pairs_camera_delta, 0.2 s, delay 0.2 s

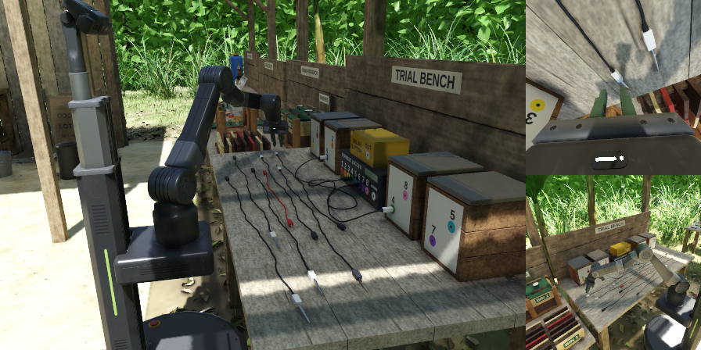R 71 -148 1958, 16 74 66, -95 -7 30, 23. Base. Camera 512, -3 -95 -30

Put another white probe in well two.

position x=-6 y=+12 z=+3 rotation rx=-0.4 ry=-18.9 rz=-6.3 | base forward=+0 left=+0 turn_left=+0.0
